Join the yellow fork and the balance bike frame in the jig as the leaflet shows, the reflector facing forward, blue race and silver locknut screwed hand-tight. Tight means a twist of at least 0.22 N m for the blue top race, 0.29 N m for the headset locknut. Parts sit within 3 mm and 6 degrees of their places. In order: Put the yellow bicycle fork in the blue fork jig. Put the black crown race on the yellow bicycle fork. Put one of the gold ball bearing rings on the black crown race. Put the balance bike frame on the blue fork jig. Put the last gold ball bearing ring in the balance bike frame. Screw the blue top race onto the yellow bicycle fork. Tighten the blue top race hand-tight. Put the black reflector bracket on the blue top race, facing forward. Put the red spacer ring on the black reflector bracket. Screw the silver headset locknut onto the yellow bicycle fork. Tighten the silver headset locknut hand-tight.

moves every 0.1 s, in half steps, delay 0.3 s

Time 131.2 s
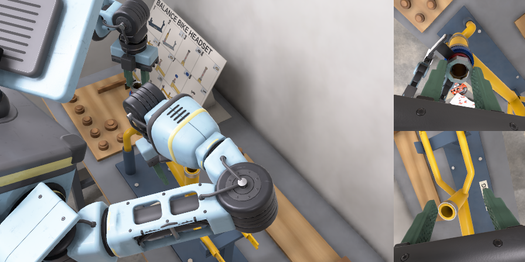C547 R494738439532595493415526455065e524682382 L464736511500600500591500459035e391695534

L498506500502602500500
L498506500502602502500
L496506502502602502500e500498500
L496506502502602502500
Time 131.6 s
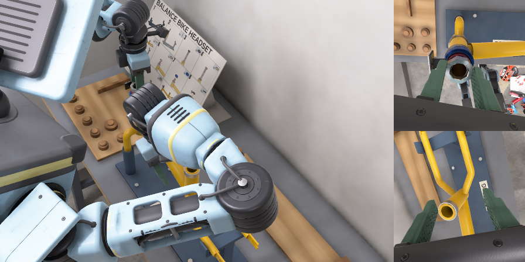C547 R494738439532595493415526455065e524682382 L464736511500600500527500404035e391696534

L496506502502602502500
L496504502502602500500
L498504502502602500500
L498504504502602500500
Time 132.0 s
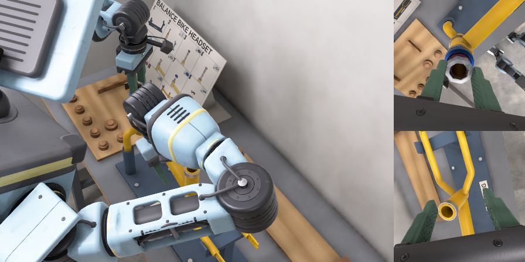C547 R494738438532595493415526455065e524682382 L464737510500600500461500408035e392696534

L498504504504602500500
L498504504504602500500
L498504504502602500500
L498502504502602500500
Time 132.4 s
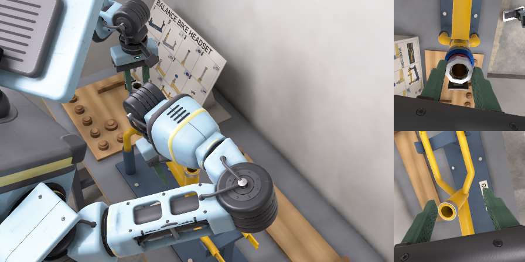C547 R494738438532595494415526455065e524682382 L464737510500600499404499471035e392697534

L500502504502602500500e496480500
L500502504502602500500
L500502504502602498500e494492502
L500502504502602498500
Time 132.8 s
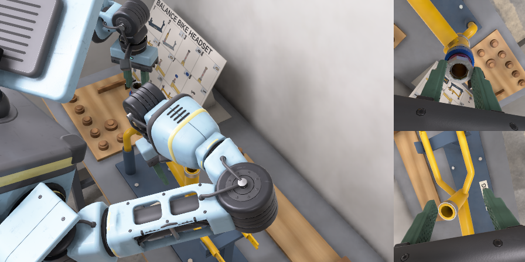C547 R494738439532595494415526455065e524682382 L464737510499600500411500546035e392698534

L500502502502600500500
L500502502502594500500
L502502502502558500500
L502502502502520500500
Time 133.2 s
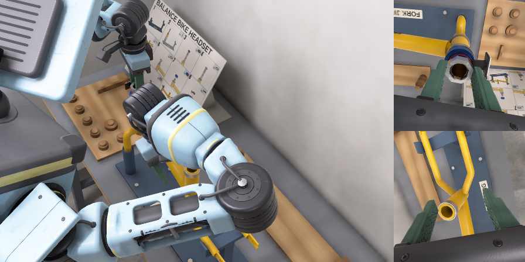C547 R494738438532595493415526455065e524682382 L464737511500600500470500595035e391696534

hold
hold
L500502502502496500514
L500502502502486500512
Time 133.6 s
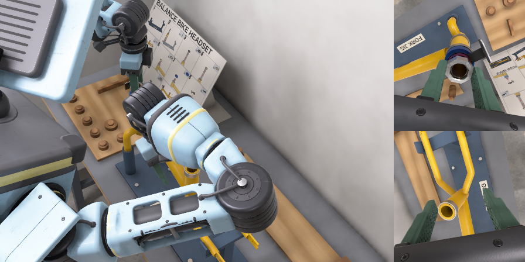C547 R494738439532595494415526455065e524682382 L464737511500600500515500599035e391696534

L502500500500452500500
L500498498500416498500
L500500500500402500500
L500500500500400500500
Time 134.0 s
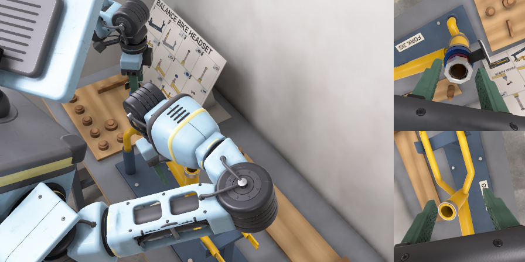C547 R494738439532595493415526455065e524682382 L464737511499600500510500599047e391696534

L500500500500398500500e496488500
L500500500498398500500
L500500500498398500500
L500500500498400500500
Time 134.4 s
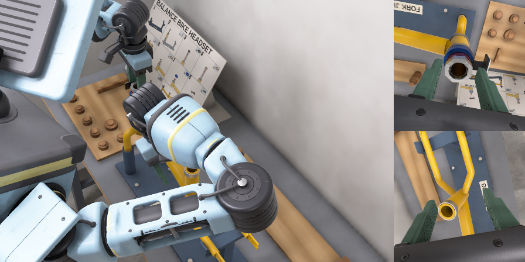C547 R494738439532595493415526455065e524682382 L464737511500600500452499588047e391696534

L500500500500400500500
L500500500500398500500
L500500500500400500500
L500500500498400500500
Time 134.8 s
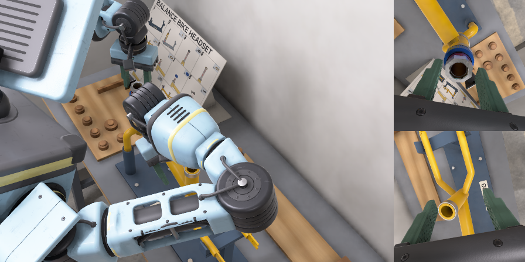C547 R494738439532595493415526455065e524682382 L464737511499600500404499529047e391694534

L500500500498400500500
L500500500500398500500e496490500
L500500500500398500500
L500500500500400500500
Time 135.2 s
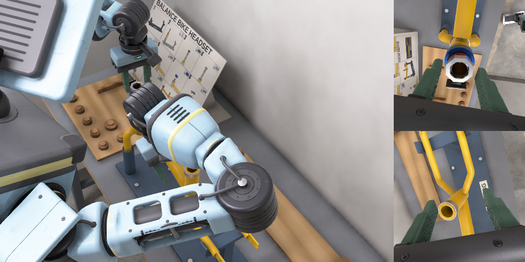C547 R494738439532595493415526455065e524682382 L464737511499600500416499445047e391693534

L500500500500398500500
L500500500500398500500
L500500500498400500500e494488500
L500500500498400500500
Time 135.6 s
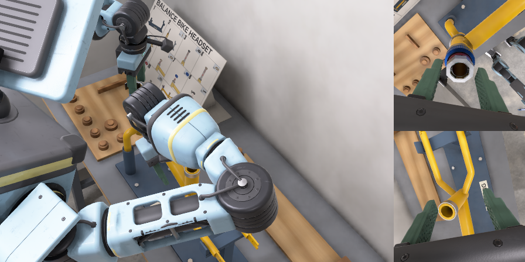C547 R494738439532595493415526455065e524682382 L464737511499600500478500402047e391692534

L500500500500398500500
L500500500500398500500
L500500500500400500500
L500500500500400500500
